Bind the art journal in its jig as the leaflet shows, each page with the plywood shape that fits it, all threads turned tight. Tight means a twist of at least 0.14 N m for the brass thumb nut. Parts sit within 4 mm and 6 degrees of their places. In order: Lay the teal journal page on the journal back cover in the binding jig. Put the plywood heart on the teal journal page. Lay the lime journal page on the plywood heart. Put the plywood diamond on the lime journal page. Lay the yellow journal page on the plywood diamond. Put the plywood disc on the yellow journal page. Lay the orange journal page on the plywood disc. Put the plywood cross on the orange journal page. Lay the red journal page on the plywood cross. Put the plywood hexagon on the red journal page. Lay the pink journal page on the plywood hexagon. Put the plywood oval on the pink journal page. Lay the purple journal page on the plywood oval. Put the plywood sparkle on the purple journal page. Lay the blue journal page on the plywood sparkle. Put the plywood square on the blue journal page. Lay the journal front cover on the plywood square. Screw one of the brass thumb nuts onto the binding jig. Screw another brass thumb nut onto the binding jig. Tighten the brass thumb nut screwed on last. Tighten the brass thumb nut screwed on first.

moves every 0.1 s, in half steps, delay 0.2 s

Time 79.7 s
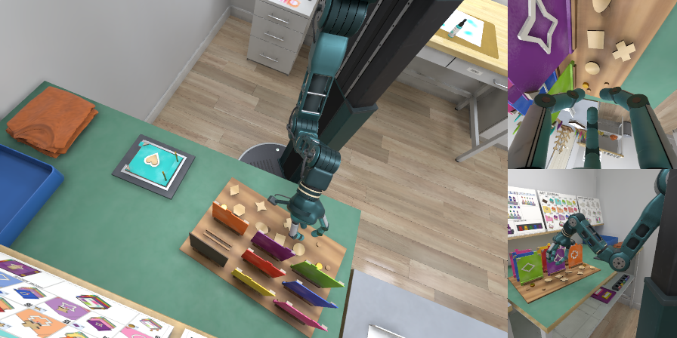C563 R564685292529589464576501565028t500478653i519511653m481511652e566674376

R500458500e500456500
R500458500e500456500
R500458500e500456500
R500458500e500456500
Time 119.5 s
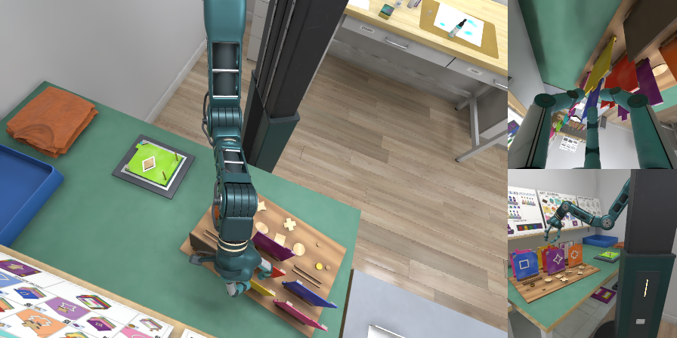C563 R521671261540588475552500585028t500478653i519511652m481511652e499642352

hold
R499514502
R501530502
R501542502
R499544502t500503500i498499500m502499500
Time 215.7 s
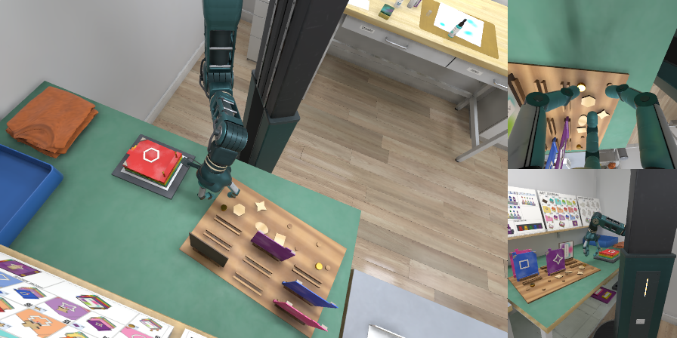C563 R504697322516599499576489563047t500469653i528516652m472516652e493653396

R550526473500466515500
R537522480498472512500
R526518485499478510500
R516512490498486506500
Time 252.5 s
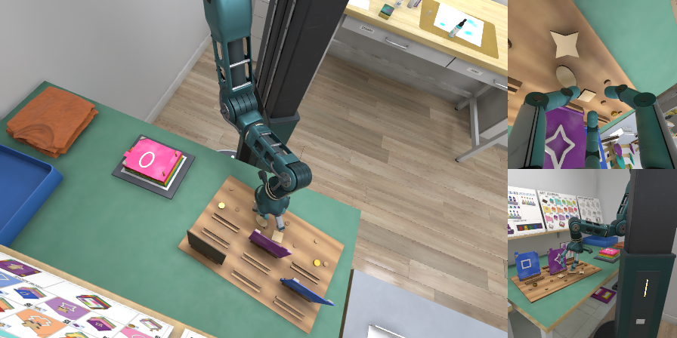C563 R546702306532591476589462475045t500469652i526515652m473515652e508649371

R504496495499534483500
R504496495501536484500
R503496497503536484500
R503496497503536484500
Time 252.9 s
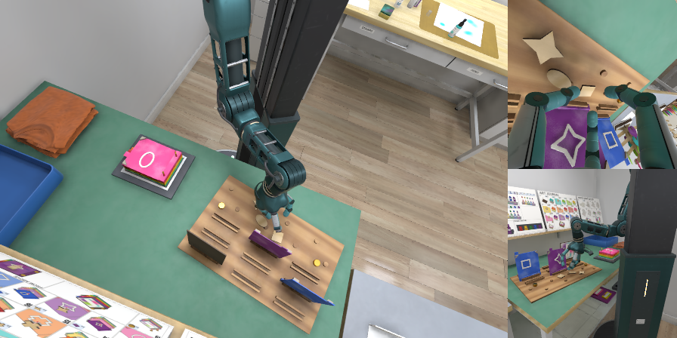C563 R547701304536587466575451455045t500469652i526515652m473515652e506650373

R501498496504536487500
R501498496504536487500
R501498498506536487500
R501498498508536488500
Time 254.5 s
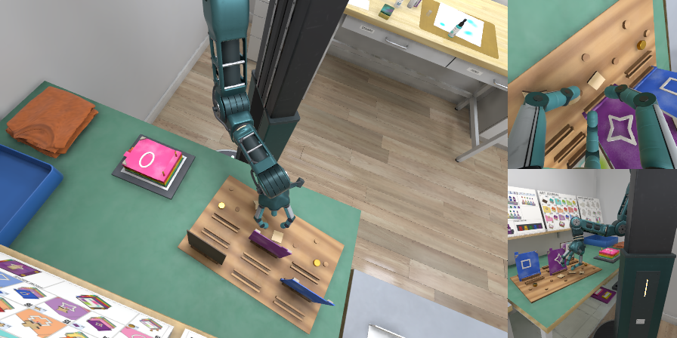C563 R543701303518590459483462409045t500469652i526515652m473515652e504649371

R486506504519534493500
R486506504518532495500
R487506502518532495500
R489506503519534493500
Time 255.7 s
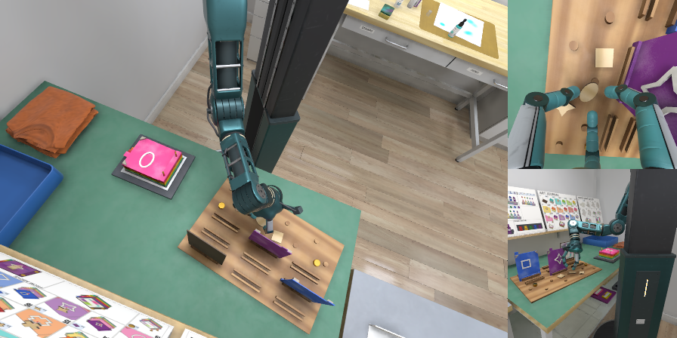C563 R536705306511599488422501437045t500469652i526515652m473515652e500648366

hold
hold
hold
hold
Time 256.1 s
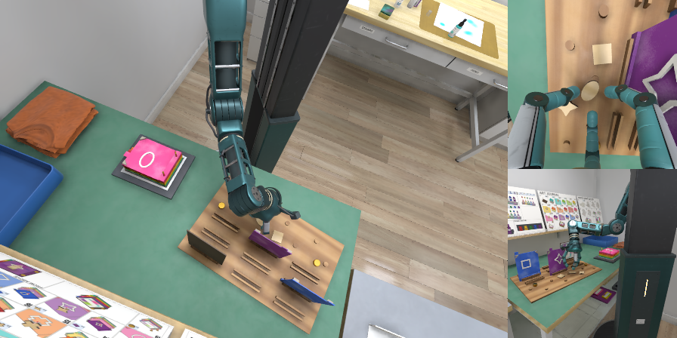C563 R535705306512599491419504441045t500469652i526515652m473515652e500648366

hold
R502522501498500499500
R501540502t500502500i498499500m502499500
R501542504498500499500t500504500i496498500m504498500
R499530502t500504500
R500516500t500504500i496498500m504498500
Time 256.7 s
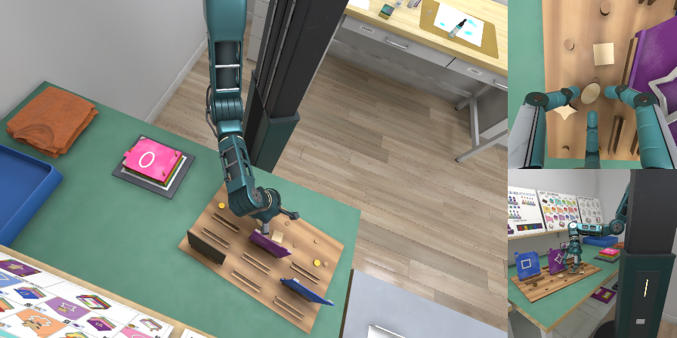C563 R535711306512599490419504441043t500470652i526515652m474515652e500648366

R500506500t500504500i496498500m504498500
R500502500t500504500
Rt500502500i496498500m503498500
Rt500502499i497498499m503499499
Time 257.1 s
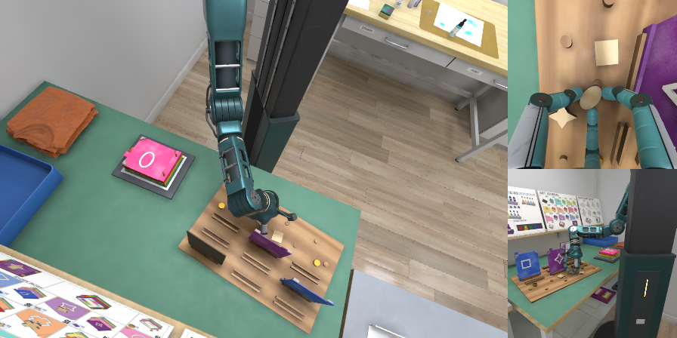C563 R535713306512599489419503441032t500475652i521512652m479512652e500648366

Rt500505498i493496497m506497497
hold
Ri495497497
Ri496498498m503498499
hold
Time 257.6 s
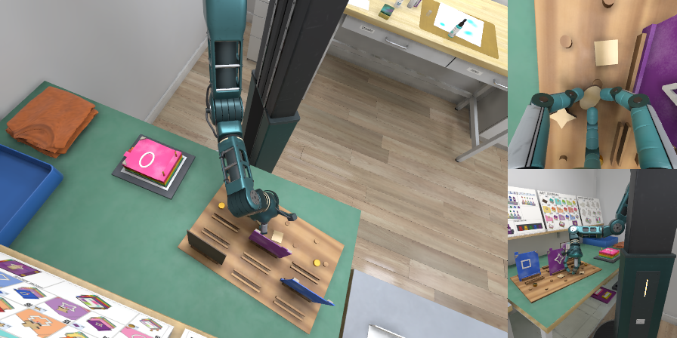C563 R535713306512599489419503441028t500476652i519511651m481511651e500648366

Ri498498499
hold
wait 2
R500496500
R500488500t500505498i498498499m502497499
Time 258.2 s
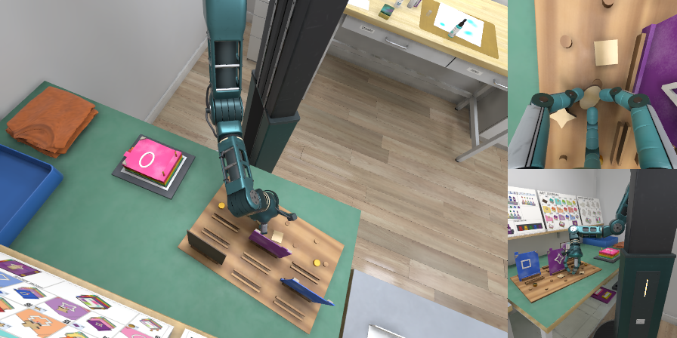C563 R535713306512599489419503441028t500476652i518511651m481511651e500648366

R500484500i496498499m504498499
R500484500t500502499i496498499m504498499
R500490500t500503500i495497499m504498499
Rt500500503i501501503m499501503
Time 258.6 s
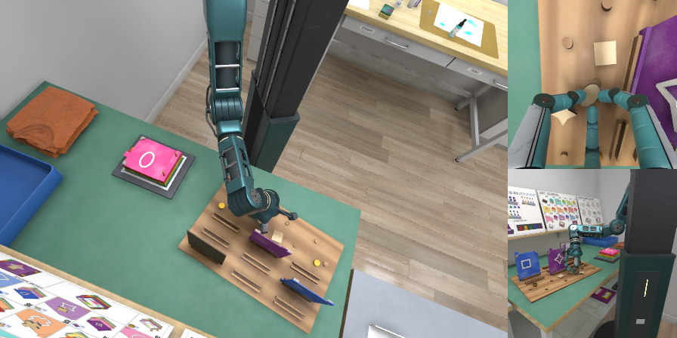C563 R535711306512599489419503441019t500481650i515509650m485509650e500648367

Rt500500502i501501503m499501503
Rt500502501i500500502m500500502
Rt500505500i497498500m503498500
Ri496498500m504498500
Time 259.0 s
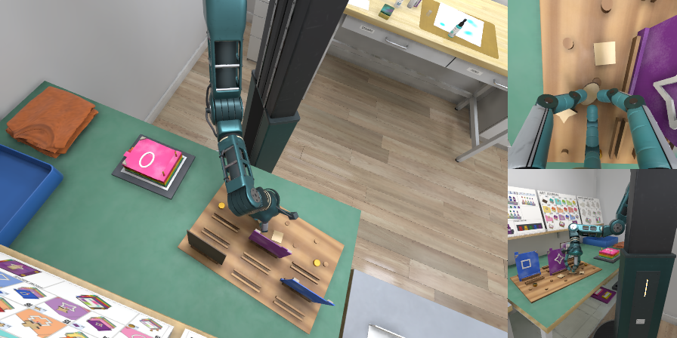C563 R535710306512599489419503441018t500482652i515509652m485509652e500648366

Rt500504500i496498500m504498500
Rt500505500i496498500m504498500
Ri496498500m504498500
Rt500505500i496498500m504498500
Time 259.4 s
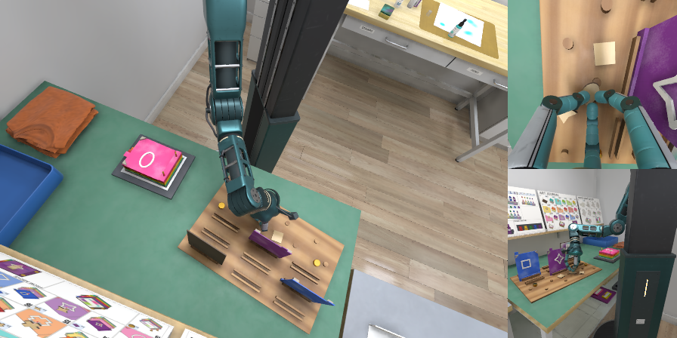C563 R535710306512599489419503441008t500488652i510506652m489506652e500648366

Rt500502500i498499500m502499500
R500496500t500492500i507504500m494504500
R500492500t500486500i512507500m488507500
R499488502t500482500i516509500m485509500
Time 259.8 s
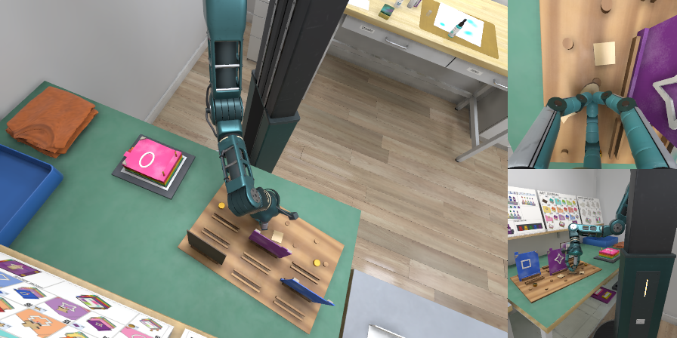C563 R535710306512599489419503441004t500489652i509505652m491505652e500648366

R499486502t500485500i514508500m486508500
R499486502
R500486500
Rt500499500
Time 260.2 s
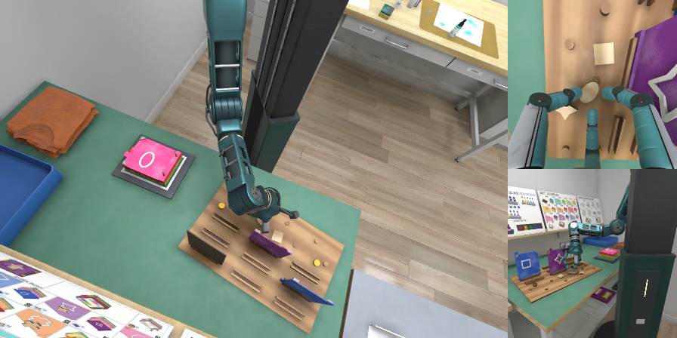C563 R535707306512599489419503441042t500470652i525515652m475515652e500648367

R500496500
hold
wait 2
R503498503497504503500
R505496506496508505500
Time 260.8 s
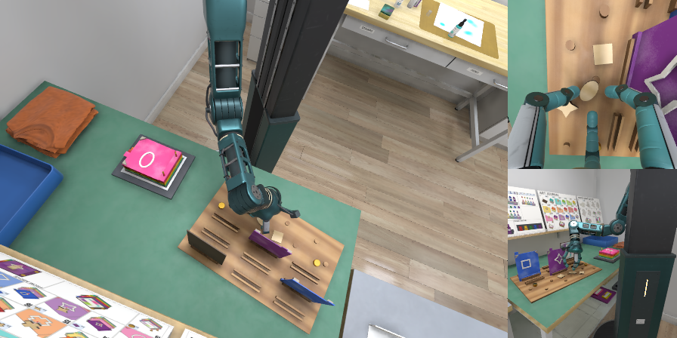C563 R535706306512599489419503441046t500469652i527516652m473516652e500648367

R505496506496508505500
hold
R502498501
hold
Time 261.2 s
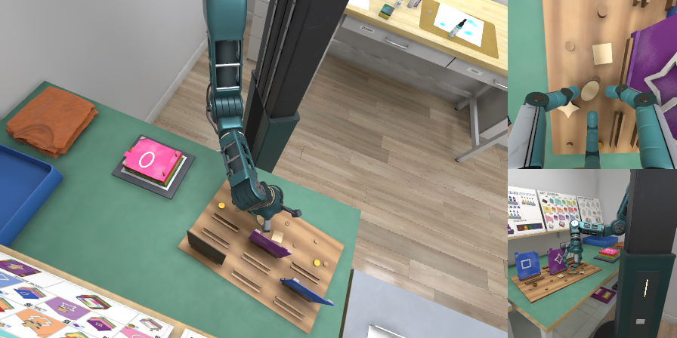C563 R536705307508599486417500445046t500469652i527516652m473516652e500649369

R500500500
hold
hold
R500520500498500499500
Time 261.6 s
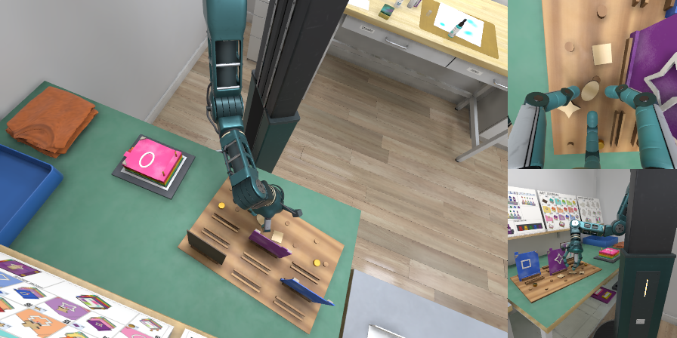C563 R536705307508599486417500445046t500469652i527516652m473516652e500649369

R500540500t500503500i498499500m502499500
R500542500t500505500i496498500m504498500
R500530500t500505500i496498500
R500516500t500505500i496498500m504498500
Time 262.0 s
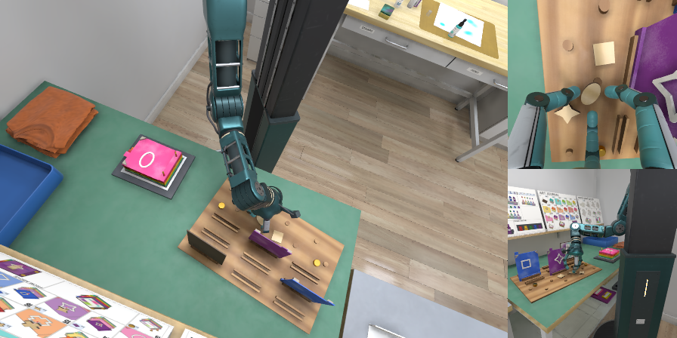C563 R536711307509599486417499445042t500472652i526515652m475515652e500649369

Rt500505500i496498500m504498500
Rt500505500i496498500m504498500
Rt500500499i499500500m501499500
R500502500t500503498i496498498m504498498
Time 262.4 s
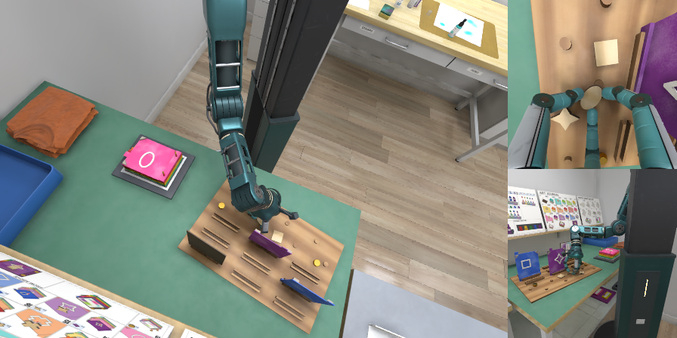C563 R536713307509599486417499445033t500477653i522513653m478513652e500649369

Rt500506498i493496497m507496497
Rt500506498
Rm505497498
hold
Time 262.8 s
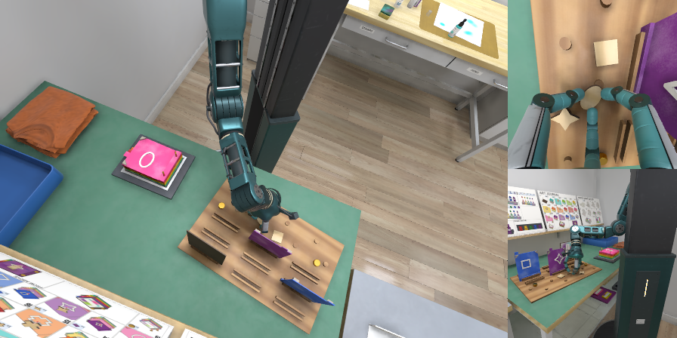C563 R536713307509599485417499445028t500477652i519511652m481511651e500649369

Rm503498499
Rm504497499
Rt500503500i494497498m505497498
Rt500501500i496497498m504498498
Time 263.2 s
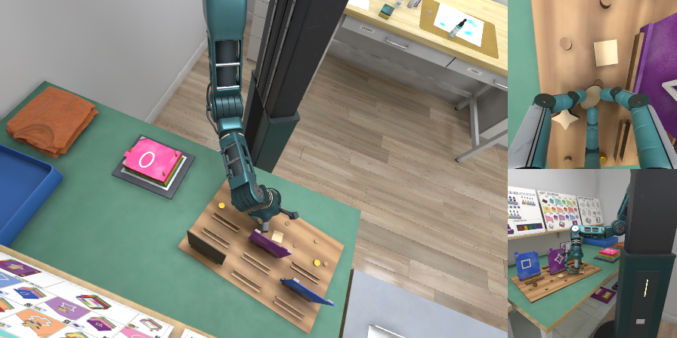C563 R536713307509599485417499445025t500482650i519511651m481511651e500649369

hold
R500498500
R500490500
R502484501t500502499i496498498m504498499
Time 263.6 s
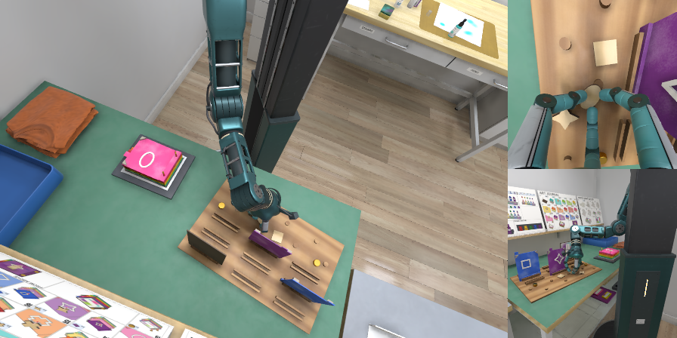C563 R536713307509599485417499445024t500481651i518510651m482510650e500649369

R500484500t500504499i495497498m505497499
R500490500t500505498i494497498m506497498
Ri493496497m506496497
hold
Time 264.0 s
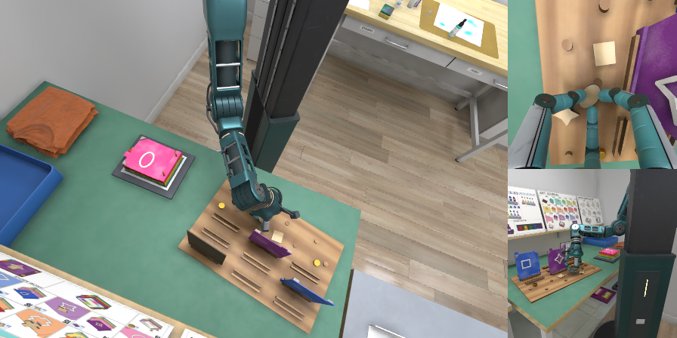C563 R536710307509599486416499445023t500480651i517510651m483510651e500649370

hold
R498484501498498499500t500506497
R494470505495494503500
R486470512489486507500
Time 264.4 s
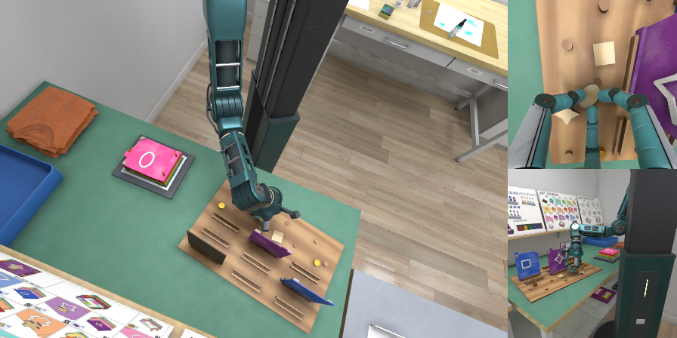C563 R536709307509598485417499445022t500480652i516509650m484509650e500649370

R477476520484478512500
R472480525479474515500
R467482526478472516500
R462486528478472516500
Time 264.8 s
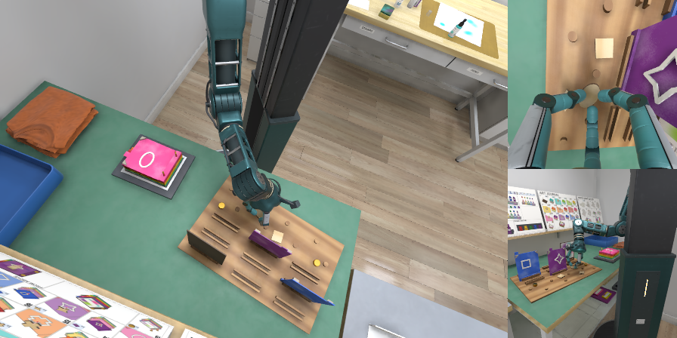C563 R532703310505597475425487435022t500480651i516509650m484509650e499651376

R458490529478472516500
R455494530480472517500
R452494534480472517500
R448496534480470517500
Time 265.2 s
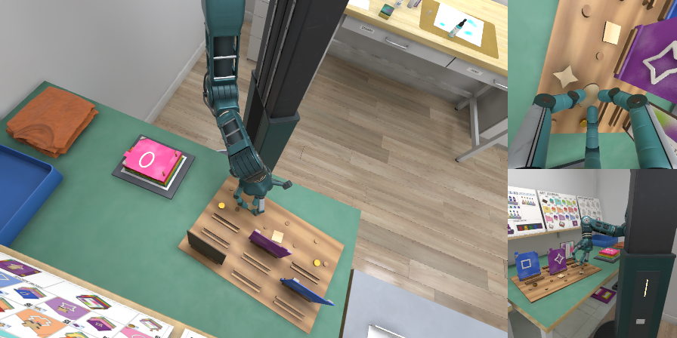C563 R523701316500592461443468424022t500480651i516509650m484509650e496653387

R445498536482470518500
R443498535484470518500
R442498535486468519500
R442496533488468519500
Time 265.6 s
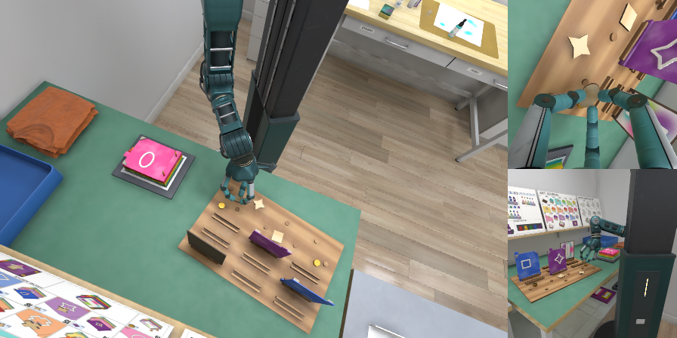C563 R512700323499586449465452419022t500480651i516509650m484509650e492653401

R440494532490468518500
R438490532492468519500
R439488530494466519500
R439486530496466522500
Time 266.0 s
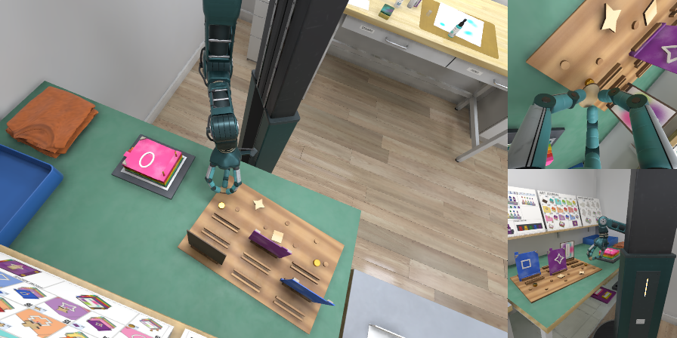C563 R500698329502582443490444418022t500480651i516509650m484509650e493651413

R438484527497466522500
R438482527502466521500
R438480527504468520500
R438478525506468521500
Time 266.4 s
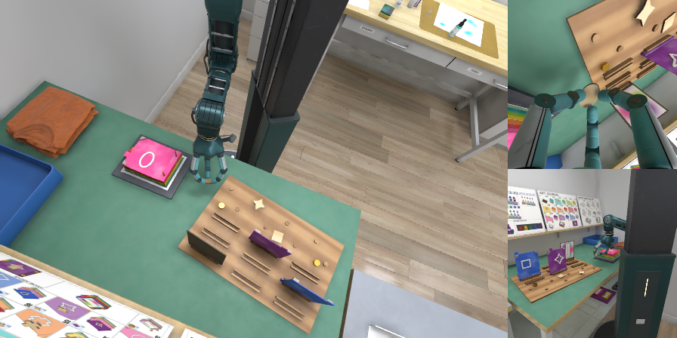C563 R487695335504582443519443420022t500480651i516509650m484509650e498650419

R436476525509468519500
R437478523511468518500
R435480520513468519500
R434482518515468519500
